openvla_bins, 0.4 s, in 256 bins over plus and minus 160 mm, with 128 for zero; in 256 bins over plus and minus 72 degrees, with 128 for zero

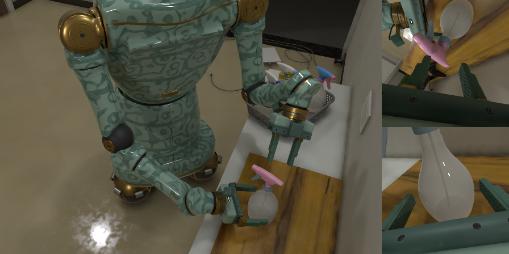R 206 240 1052, 95 10 29, 14 69 -71, 110. L 251 90 958, -23 95 21, 97 20 15, 49. Camera 959, 1 -72 -69

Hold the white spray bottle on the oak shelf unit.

140 129 132 128 127 128 183 115 136 113 160 97 99 114
